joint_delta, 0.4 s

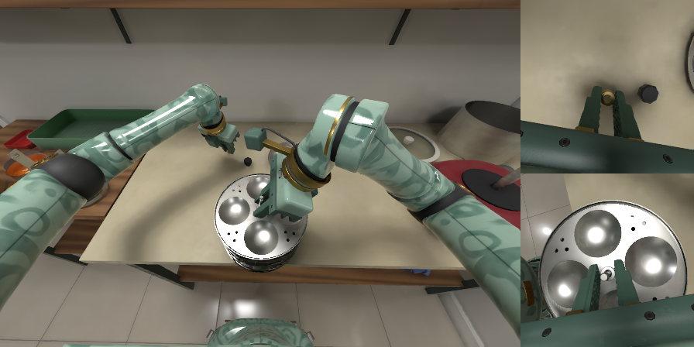R joints 73 22 -54 132 117 -121 -129, 370 2 161, 3 48 -88, 100 -5 1, 19. L joints 83 24 -67 79 92 -99 -126, 650 117 61, 28 -14 -95, -43 -90 1, 16. Torso joints 220. Base. Camera 196 1 469, 64 1 -77, 1 -100 0

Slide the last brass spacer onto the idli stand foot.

R497500499500497501497520 L500500500500500500500484 B500500500
